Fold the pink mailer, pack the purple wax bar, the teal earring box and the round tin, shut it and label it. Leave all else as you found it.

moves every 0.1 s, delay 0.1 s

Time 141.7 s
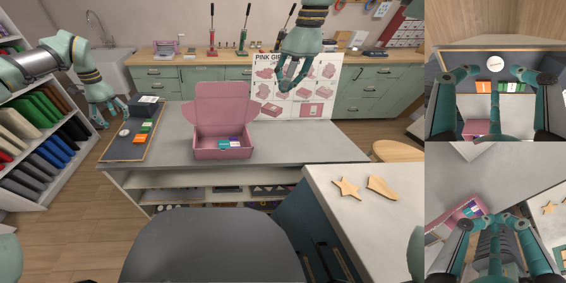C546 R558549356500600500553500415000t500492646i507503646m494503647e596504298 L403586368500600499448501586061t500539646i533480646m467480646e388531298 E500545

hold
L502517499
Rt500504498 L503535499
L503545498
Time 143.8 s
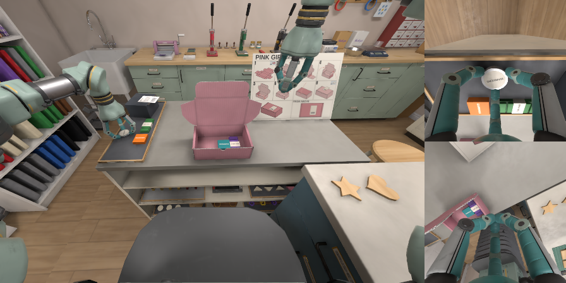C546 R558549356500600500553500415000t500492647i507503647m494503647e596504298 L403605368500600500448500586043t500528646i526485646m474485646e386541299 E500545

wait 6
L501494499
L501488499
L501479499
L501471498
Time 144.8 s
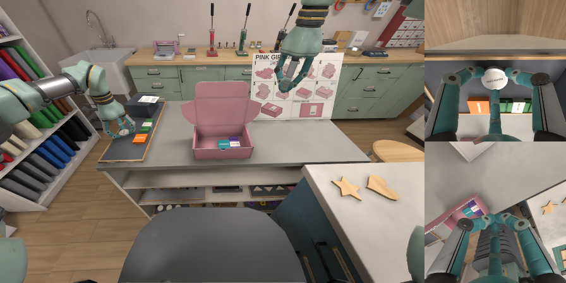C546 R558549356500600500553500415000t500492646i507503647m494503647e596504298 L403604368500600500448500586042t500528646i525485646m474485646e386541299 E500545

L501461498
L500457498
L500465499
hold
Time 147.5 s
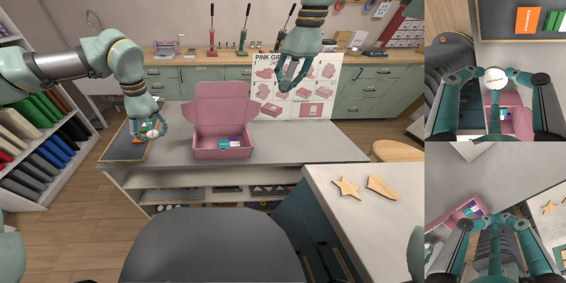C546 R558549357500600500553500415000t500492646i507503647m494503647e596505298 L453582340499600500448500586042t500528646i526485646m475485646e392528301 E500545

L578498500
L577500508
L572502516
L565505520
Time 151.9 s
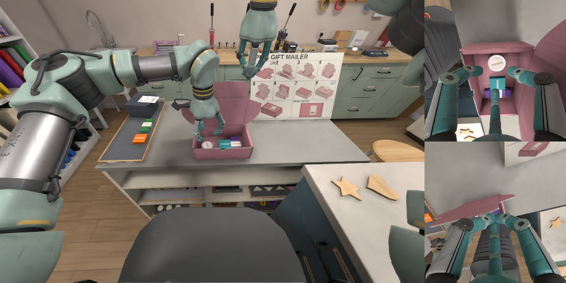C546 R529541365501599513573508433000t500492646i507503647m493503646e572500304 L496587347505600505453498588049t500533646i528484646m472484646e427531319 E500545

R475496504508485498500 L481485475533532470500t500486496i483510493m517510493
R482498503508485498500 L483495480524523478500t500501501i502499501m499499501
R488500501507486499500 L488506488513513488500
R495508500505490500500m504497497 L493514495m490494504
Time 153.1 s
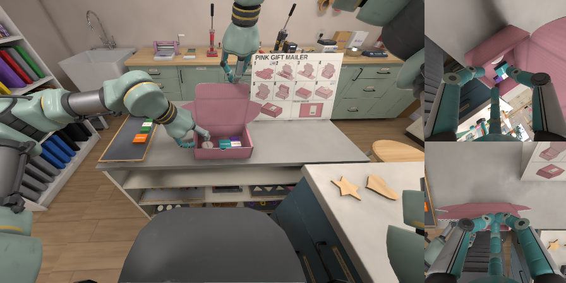C545 R519546364499596526588514454000t500491647i508502647m496502645e575502305 L489587340545584531483474595044t500530647i526486646m474485646e395547308 E500545

R501520477t500504498m500499501
R501525480t500513493i482491489m510493494 L501500500
R502531484t500521487i472486479m519487485
R501535490t500524484i468484474m524484480 Li502498501
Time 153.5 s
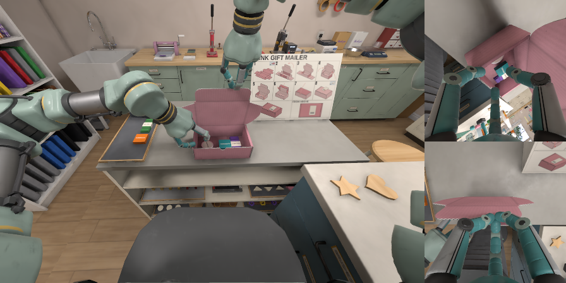C545 R519548356498596527588514454000t500491647i509502647m498502643e580502305 L489587341545584531483474595043t500530647i525486646m474485646e395547309 E500545

R501535494i470486475m525485480
R501527496t500523485i470487476m523486481 Li503498501
R501521495i469487476m524485480 Li505499501
R501518497
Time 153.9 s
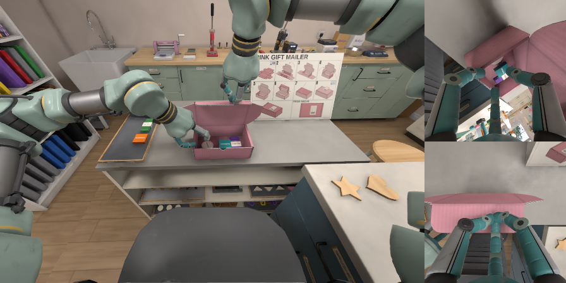C546 R520558353499597525588513454000t500492646i508499646m499502643e583506306 L489587340544584531483474595043t500530647i523484646m474485646e395547307 E500545

R501513499t500523485 L497498498501502500500t500494500i499503501m504503500
R501502499i468487475 L482493497500509503500i497502500m509505500
R501489499m525485479 L466485497500518505500t500494499i497502500m505503500
R500477500 L455470502503527508500t500494500i496503500m504503500
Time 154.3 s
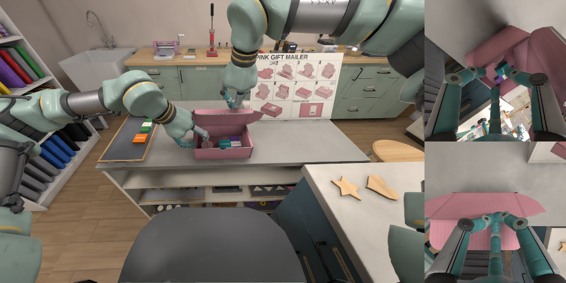C546 R519563353499597525588513454000t500492646i508499647m499502644e583509307 L488587340545584530485474595037t500526647i523487647m477487647e394547307 E500545

R502470501t500523486i469486476m524485480 L452457509506534509500t500495500i496503500m503502500
R508468503t500514491i479492485m514490489 L454448519508538510500i496502500
R519470505499502502500t500499497i497502495m496501498 L461446529509541509500t500497498i496502498m505503498
R536480506492512513500t500489500i509509499m485507502 L477452543510542508500t500499500i498501500m501500500
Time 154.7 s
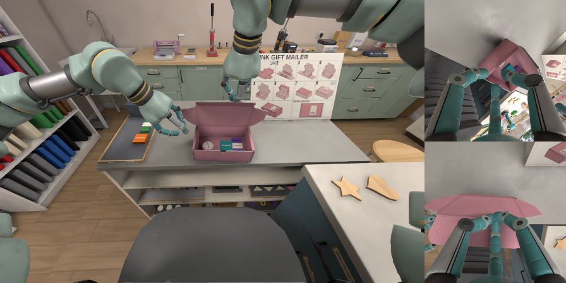C546 R520555353499597525588513454000t500492647i508499647m499502644e583505305 L473576342544588519520470593026t500520647i519489647m482490647e386539299 E500545

R551489508484522525500t500489500i510509500m484508503 L493460553510543507500
R563497509478529534500i508508502m488507504 L507471555510542506500t500501501
R566502512478527535500i504505502 L513479549509539505500
R557507517486509526500 L511487532507528503500
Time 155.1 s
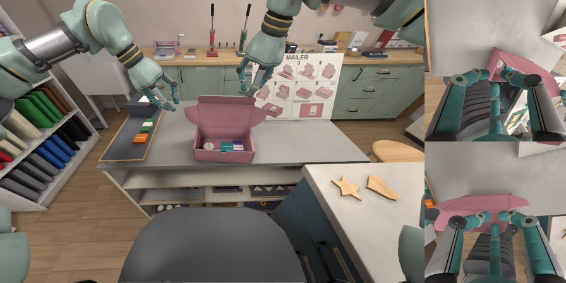C546 R533550355482597514574522436020t500481646i516507646m485509646e596510302 L468563357544590507561464571023t500519647i517490646m483490646e396529304 E500545

R543513521497488515500i500501500 L505492515
R528521527506472508500m499500500
R517526530509468504500 L497498500
R509522523507476502500 L498499500501500500500
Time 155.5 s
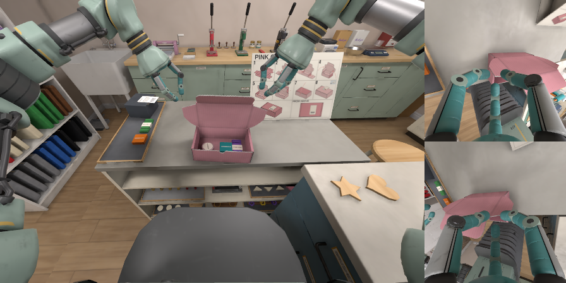C546 R548554362460591503569532435024t500480646i517510647m483510647e605520301 L470559365542591502577463552023t500520647i517490647m483490647e404526309 E500545

hold
R502504504
hold
hold
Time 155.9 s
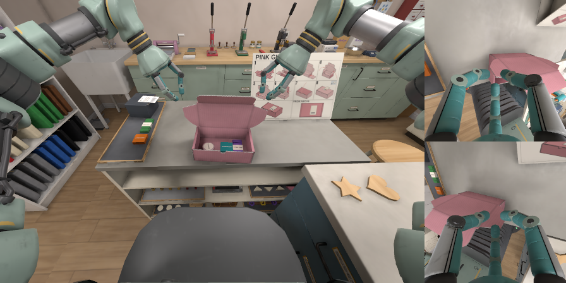C546 R551560368457591500580537452024t500480646i517510647m483510647e603523304 L470560365542591502577463551023t500520647i517490647m483490647e405526308 E500545

R500499496501500500500 L500499497501500500500
R501500483504502500500 L503500492504502500500
R503501468508505500500 L508501486508505500500
R503502460512507500500 L511502483512507500500
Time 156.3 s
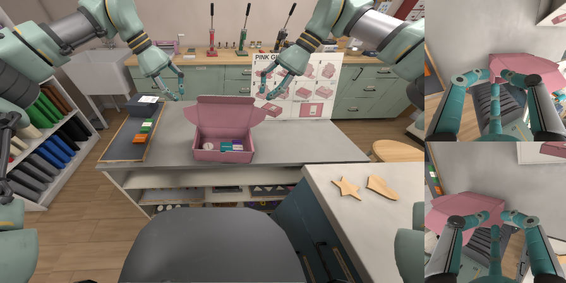C546 R551560367458591501580538453024t500480646i517510647m483510647e604524303 L470560365542591503578462550023t500520647i517490647m483490647e405526308 E500545

R501502462514508500500 L512503483514508500500
R498505473511506500500 L510506488511506500500
R494508487507504500500 L509509495507504499500
R492512497 L508512500
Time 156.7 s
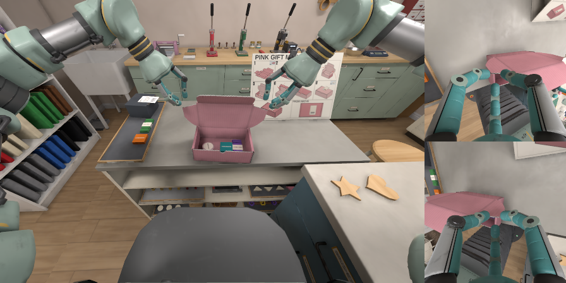C546 R551561356459590517576544452024t500480646i517510647m483510647e618527294 L473561361542590512581456539023t500520647i517490647m483490647e399528307 E500545

R490514502 L508514502
R491515503 L509515501
R491515502t500501500i499499500m502499500 L509515500500500500500t500498500i499501500m501501500
R493512501t500504500i496498500m505497500 L507512499t500494500i496502500m504503500
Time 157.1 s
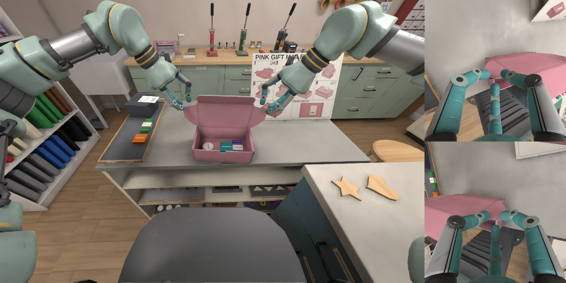C546 R549566356459589519575545452024t500480646i517510647m483510647e619530293 L476565361543589514581455536023t500520647i517490647m483490647e400531307 E500545

R495506500
Rt500504500i496498500m505497499 Lt500494500i496502500m504503500
Rt500504500i495497500m505497499 L500500499t500494500i496503500m505502500
Rt500504500m505497500 Lt500495500i496503500m505502500
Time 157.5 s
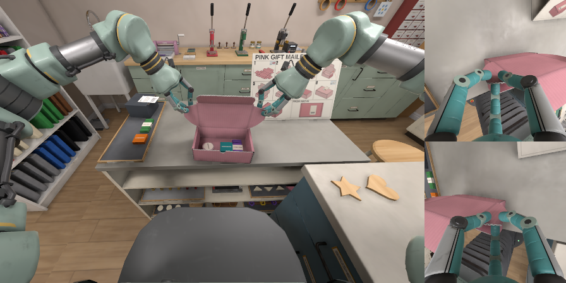C546 R547569357459589520575545452015t500484646i513508647m487507647e618531295 L478569361543589514581455536014t500514647i513492647m487493647e401532308 E500545

Rt500504500i495497500 Lt500494500i495503500m505502500
Rt500504500i495497500m505497500 Lt500494500i495502500m501501500
Rt500504500i499500499m500500499 Li495502499
Rt500505500 Li495503500
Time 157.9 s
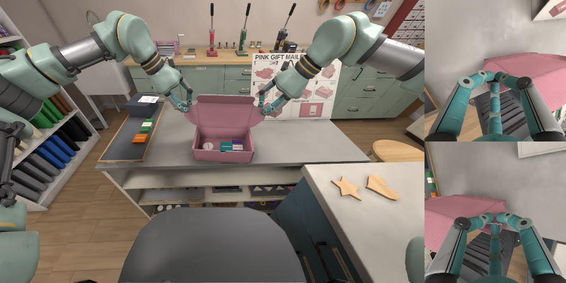C546 R547569357459589520575545452006t500488647i509505647m491505648e618531295 L478569361543589514581455536004t500509648i509495647m490494648e401533309 E500545

Rt500505500i500501499 Lt500495497i496503497m506504497
Rt500506500 Lt500491495i491505494m512507494
Rt500503498i497498499m504497498 Lt500489494i489506492m514508492
Rt500506496i492495496m510494495 Lt500491495i491505494m512507493
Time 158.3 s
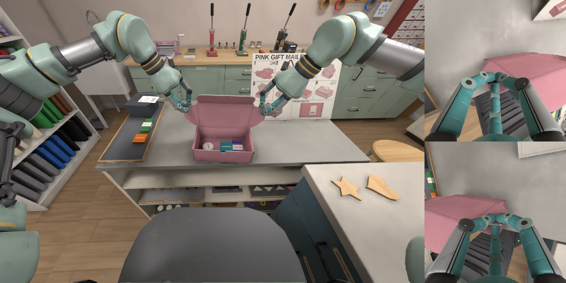C546 R547569357459589520575545452005t500492647i509505646m489506647e618531295 L478569361543589513581455536001t500507647i507496647m490494647e401533308 E500545

Rt500509493i487493492m515492491
Rt500508495i491495494m512493493
Rt500506496i493496495m510494494
Rt500506497
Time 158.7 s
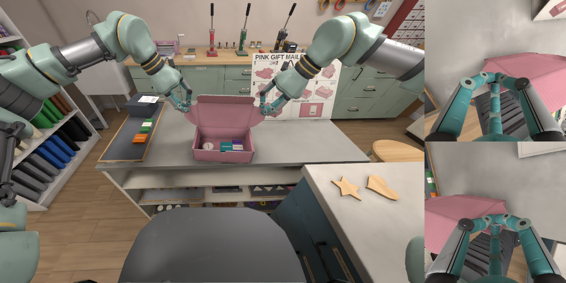C546 R547569357459589519575545452001t500492646i507503645m491505646e618531295 L478569361543589513581455536001t500506647i506496646m490494647e401533308 E500545

hold
R500500496498508502500i493497496m510495495 L499500496498492499500
R500501492494519505500 L499501493494481497500
R498502489489530508500 L500502489488470494500
R496502487483538512500 L501503487482462491500
R494503487480543515500i492497496 L503504486478457487500m511507494
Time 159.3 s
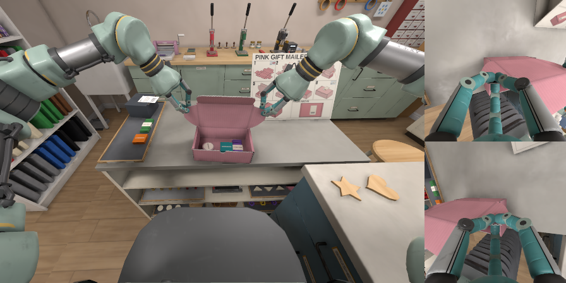C546 R547569355459588521565545438001t500493646i507503645m491505646e620533293 L478569360543589516573455552000t500506647i507497646m491494647e399533308 E500545

R491504487479545519500m509493495 L506504486476455484500i490505494m510508494
R488505487481546522500t500507496i489497494m509491494 L510505485478454480500t500490495i488505493m511510493
R485506487484547525500t500508495i487497493m509489493 L513506485481453477500t500489494i486506492m512512492
R482507488488546526500t500509495i487496493m510488492 L516507485485453475500m512512491
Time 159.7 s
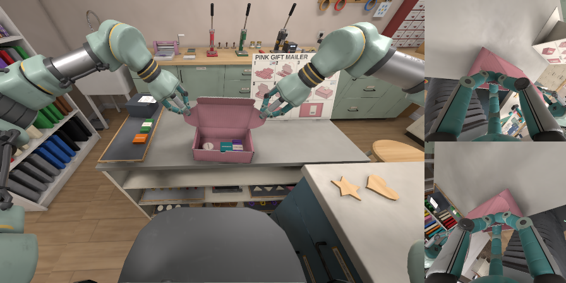C546 R545570352453585524518536409001t500493646i509501645m493507646e624537291 L479570356549585517531464588001t500506647i508498646m492492647e395538306 E500545

R480507489492545527500e514531489 L517507487489455474500m513512491
R480507492497543528500i487498494e511538492 L519507489493457473500
R479507495501541528500i488498494e506541497 L520508492496459472500e493522495
R479507497504539528500e501528501 L521507494500462472500m515513489e499534500
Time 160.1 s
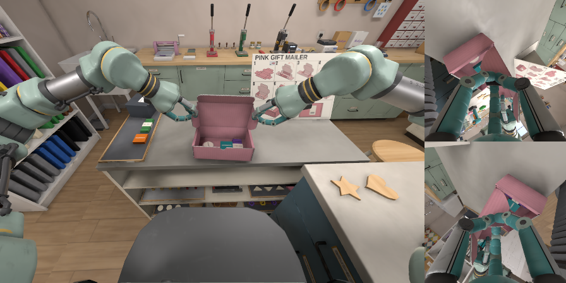C545 R540572349447574543461524411002t500493646i508501644m491507647e629546287 L484572353558574535474476593002t500506647i508498646m490492648e389548304 E500545

R480507499507537526500i488497494m514487490 L521507495503464473500m517512489
R482504500507529522500m516489490e489527514 L518504496504472478500e509530508
R487502500505518514500 L514502498503482485500e512522509
R495500500501501504500t500508496i490498495m515490490 L506500499501499496500t500490494i489504493m517511489e506514503
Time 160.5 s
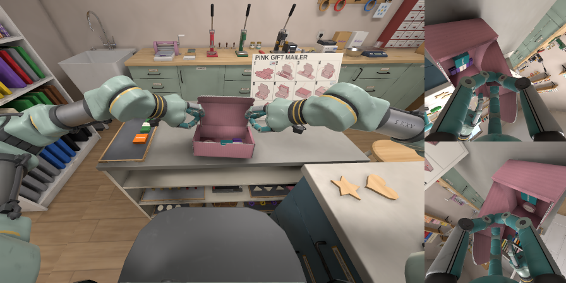C545 R535573350453556568423512437004t500493646i507501644m488508648e628554288 L489573353556556561433488573003t500506647i507498646m487491649e389557304 E500545

R503498499497484492500t500500499i498502499m507494494 L499498499498516508500t500499497i497499497m509507493e498503498
R508495498494470484500t500491500i507507501m498499497 L491495499496530517500t500510499i507494500m499502496
R512493499494463478500t500488501i510509502m495501498 L487493501497537522500t500513501i510492502m495499498
R515492500495460476500t500488502i511510503m495502499e499470499 L485491502499541524500t500513501i511491503m495498498
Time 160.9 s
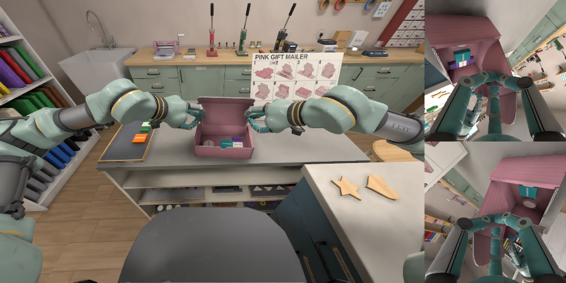C546 R536574349451559564428513432006t500490645i508501644m487508648e629554287 L489574352558559556438486577005t500509645i508498644m487492648e389558304 E500545

R516491501499460475500t500494501i509509503m495502500 L484491503503540524500t500507501i509491503m495498499
R515491500504461476500i506506502m498501500 L485491502507539524500t500502500i506494501m498499500
R512491500506466479500 L488492501508534520500
R509491500505473484500t500498500i502501500m498501500 L491490501507527515500t500502500i502499500m498499501
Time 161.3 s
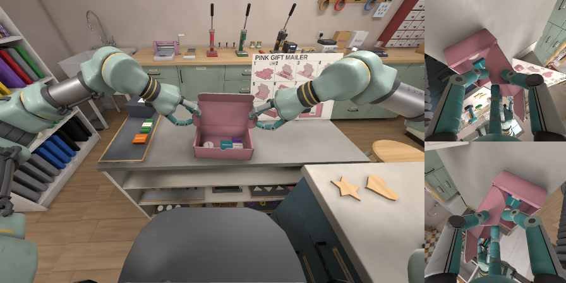C546 R541573349447575540468526409027t500479647i519512647m482510646e628546287 L484572353558575531482474595026t500521647i519488647m482490646e389548303 E500545

R506486499504482489500i500499499 L494486500505518510500i500501500
R504482497503488493500t500497500i500499499m497502500 L494482497504511507500t500503500i500501500m497498500
R503477493502494496500t500496500i502500500m497502500 L495478494503506504500t500504500i502500500m496498500
R503476491500498498500t500497500i502501500 L495476492500502502500t500503500m497498500
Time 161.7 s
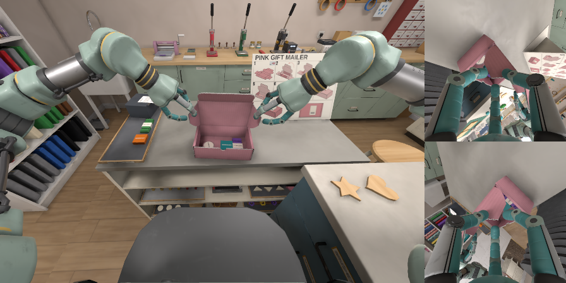C546 R543569349449581530496533406030t500477647i520512647m480511646e626541289 L481569353554581522510467594030t500523647i521488647m481489647e392541304 E500545

R504480496488511500500 L495480497488489502500
R505486505473526501500m499501500 L495486506473474502500
R507492516460538502500 L495492517460462504500
R509496524453544502500 L493496526454456504500
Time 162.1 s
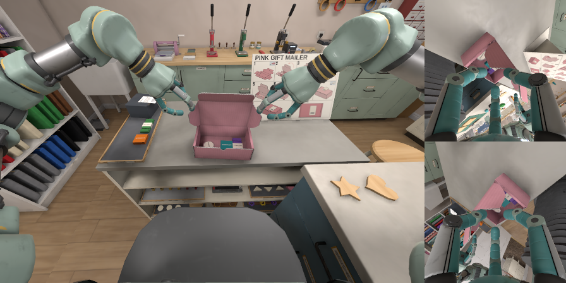C545 R545563348452584526489523403035t500474647i522513647m478512647e624536290 L480563352550584518503477597035t500526647i523488647m478487647e394536305 E500545

R509498527451546502500 L494497528452454504500
R507498525452546502500 L496498525453454504500
R502501518464535501500 L500501517464465504500
R499506512479521500500 L503506510479479502500
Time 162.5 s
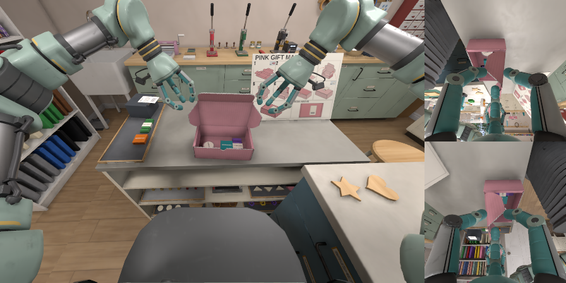C546 R548563355457590500443473422036t500474647i522513647m478513647e612531299 L477563360543590494455527585036t500526647i523487647m478487647e408529311 E500545

R495514506 L506514505
R493521503 L507521502
R493519502 L506519501
hold
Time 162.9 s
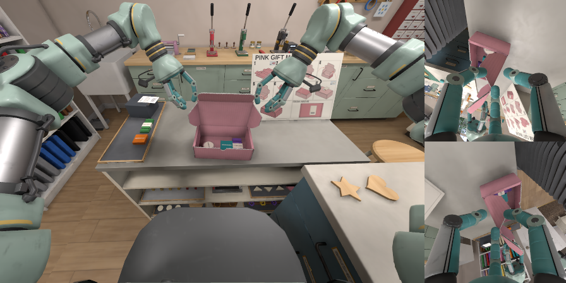C546 R547566358456589492431460440036t500474647i522513647m478513647e608532304 L479566363543589485440540569036t500526647i523487647m478487647e414531315 E500545

L501504500
hold
hold
hold
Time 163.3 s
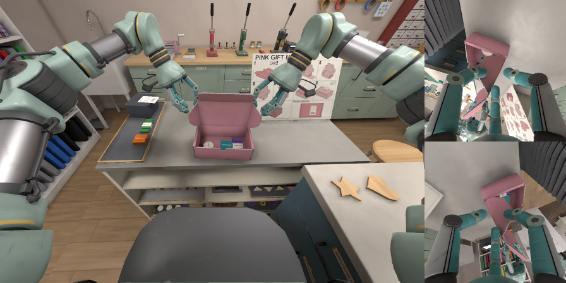C546 R546570359456589492431460440036t500474647i522513647m478513647e607533304 L480569363543589485440540570036t500526647i523487647m478487647e415533315 E500545

hold
R499499499
hold
R498499498
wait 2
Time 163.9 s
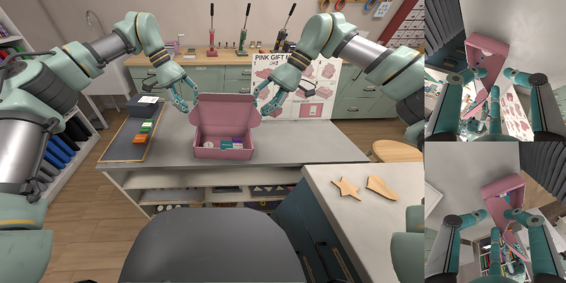C546 R546570359456589492431460440036t500474647i522513647m478513647e607533304 L480569363543589486440540570036t500526647i523487647m478487647e415533315 E500545

hold
R499499503501500500500 L501500502501500500500
R498500507502499500500 L503501506502500500500
R494502507 L508503504
R489504503 L512504501
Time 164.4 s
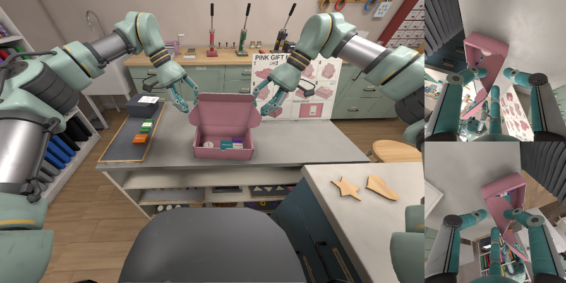C546 R546570360456589492431461439036t500474647i522513647m478513647e607534305 L480570364543589486440540570036t500526647i523487647m478487647e415533316 E500545

R486505500 L515504497
R484504498501499500500 L515504496501501500500
R483502500505492501500 L516502497504508499500
R483500501509482502500 L516500499509518498500
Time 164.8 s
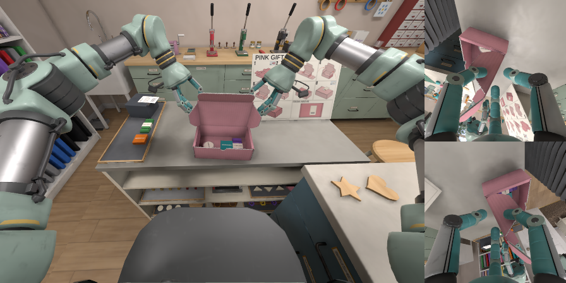C546 R542571361456589493431461438035t500474647i522513646m478513647e605534306 L484571365543589487441539570036t500526647i523488647m478487647e418534317 E500545

R486498504514471502500 L514498502514529496500i499498500
R489496506518464503500 L511497504517536495500
R490495506518464503500 L509496505517536495500i497498499
R491496505516469503500i498501500 L508496504515531495500
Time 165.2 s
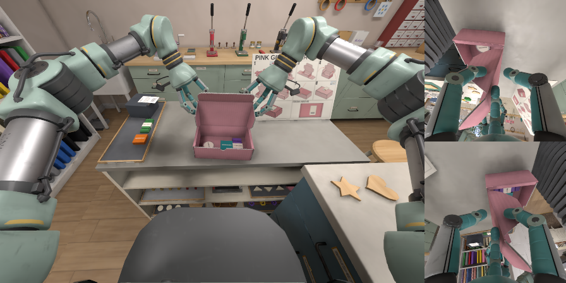C546 R537571362456589493451469418036t500474647i524512647m478513646e601534309 L489571365542590487463531588037t500526647i525488647m478487647e422533318 E500545

R493497503510480502500i497501500 L507496502510521496500i496499499
R496498500506489501500
Ri494500499 Li494500499
R498499499501499500500 Li493501498
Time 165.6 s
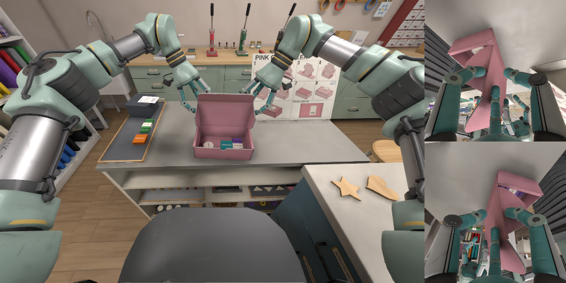C546 R536571364456589493477481405038t500474647i526514648m478512646e599533310 L491571367543589486490519598038t500526647i526485647m478488647e425532318 E500545

Ri493499498 Li492502498
Ri492499498 Lm500499500
Li491502497
Ri491498497m500502501 Li490503497
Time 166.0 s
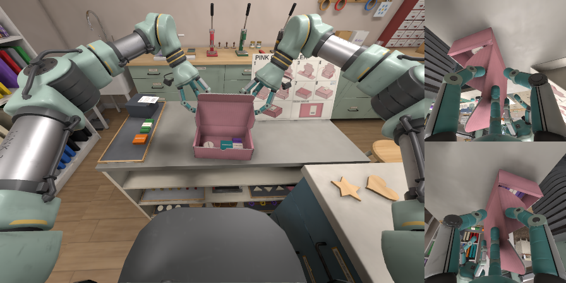C546 R535571364456589493478482404038t500474647i526514648m478512646e599533310 L491571367543589486491519598038t500526647i526485648m478488647e425532319 E500545

Ri490498497
Ri490497497 Li489503497m500498500
Ri489497497
Rm500501500 Li489503497
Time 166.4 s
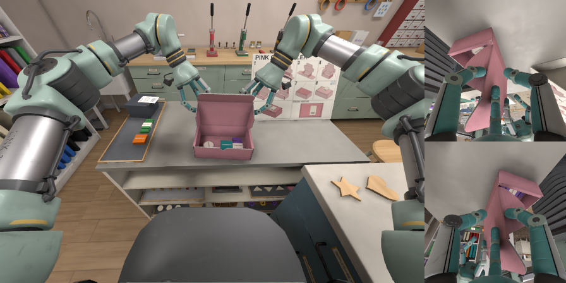C546 R535571364456589493478482404038t500474647i525514647m478513647e599533310 L491571367543589486491519598037t500526647i525486647m478488647e425532318 E500545

Ri489497496
Ri489497496 Li489502497
Li489502496
Ri489498496 Li488502496
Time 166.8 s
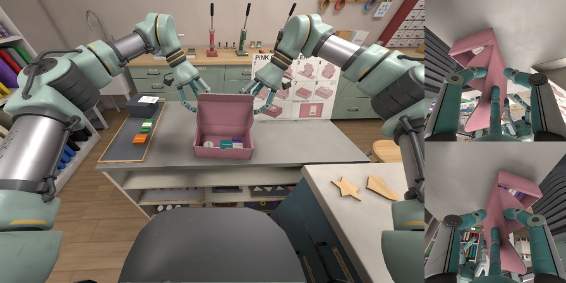C546 R535571364456590493478482404037t500474647i524513647m477513647e599533310 L491571367543589486491519598037t500526647i524487647m477487647e425532319 E500545

R498499497i488498496m501501499 L501499497501500500500
R498500494503500500500 L501501493504501500500m501498500
R497502489507499499500m501502499 L501502489508502500500
R497503484511498498500 L501503484511502500500i488503496
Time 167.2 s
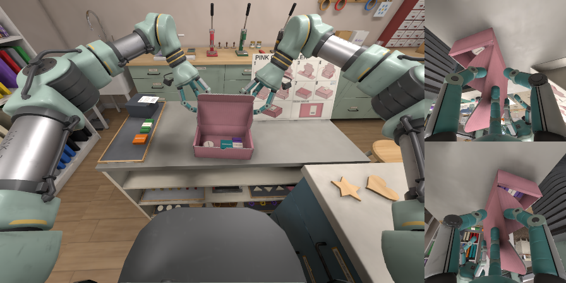C546 R535571364456590493478482404036t500474647i523513647m477512646e599533310 L491571367542590487492518598036t500526647i523487647m477487646e425532318 E500545

R496503480513498498500i488498496 L500504481513502500500
R496505478515498498500 L500506478515502500500
R496507477516498498500m501502501 L500507477516503500500
R496509477517498497500 L501509476517502501500
